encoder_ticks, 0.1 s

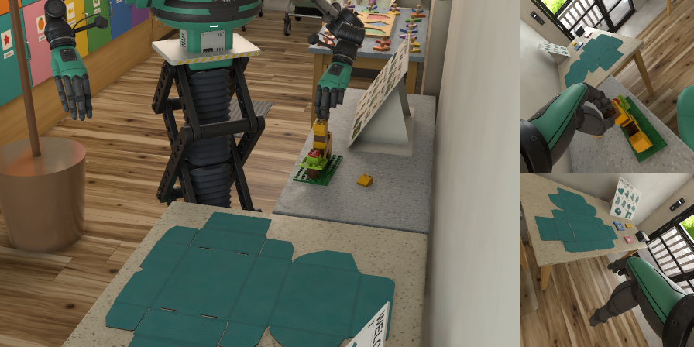R joints 8 141 -50 128 38 5 83, 329 -460 267, 0 0 -100, 100 0 0, 96, tips 15 -12 123, 21 106 124, 4 106 125, -13 107 122, -28 104 102. L joints 3 50 -12 124 64 -68 -19, 380 180 169, -3 -4 -100, -61 79 -1, 10, tips 15 -35 124, 23 -60 125, 5 -59 125, -10 -43 56, -22 -42 51. Torso joints 336. Base. Camera 1891 -763 843, -81 40 -44, 44 90 2
2138,3658,1482,3502,2476,2109,2992,96,15,-12,123,21,106,124,4,106,125,-13,107,122,-28,104,102,2078,2618,1906,3460,2781,1278,1836,10,15,-35,124,23,-60,125,5,-59,125,-10,-43,56,-22,-42,51,336,0,0,2048

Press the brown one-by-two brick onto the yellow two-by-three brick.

2137,3658,1484,3501,2476,2109,2993,96,15,-12,123,21,106,124,4,106,125,-13,107,122,-28,104,102,2080,2618,1905,3459,2782,1276,1836,0,15,-64,111,22,-47,120,6,-44,117,-10,-42,56,-22,-42,51,335,0,0,2048
